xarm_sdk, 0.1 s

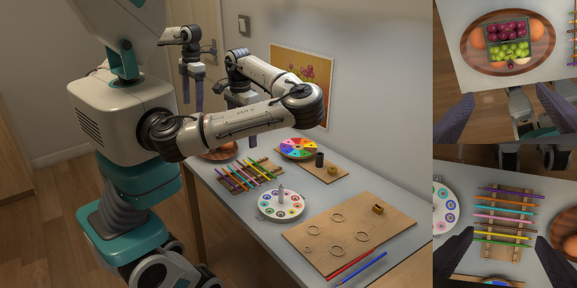R 350 -160 168, 0 0 -100, 18 98 0, 99. L 356 119 205, -11 2 -99, -18 -98 0, 98. Base. Camera -291 -864 702, 52 69 -50, 76 -64 -9
right.set_servo_cartesian([349.8, -159.8, 168.5, 179.9, 0.0, 169.9])
right.set_gripper_position(654)
left.set_servo_cartesian([356.1, 118.6, 204.8, 179.8, 6.4, -10.2])
left.set_gripper_position(654)
base.move(0.0, 0.0, 0.0)

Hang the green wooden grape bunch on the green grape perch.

right.set_servo_cartesian([349.6, -159.7, 168.3, 180.0, 0.1, 169.9])
left.set_servo_cartesian([324.9, 137.1, 204.5, 179.8, 1.4, -10.2])
base.move(0.0, -0.1, 0.0)
